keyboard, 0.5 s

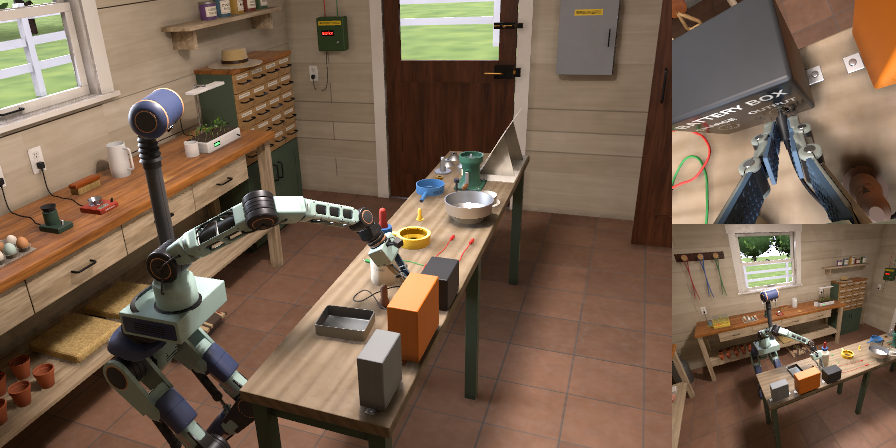R 176 1015 1792, 55 83 -5, -40 21 -89, 13. Base. Camera 1078, -3 40 92, 100 7 0

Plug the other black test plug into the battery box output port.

> d7 r1 s6 x13
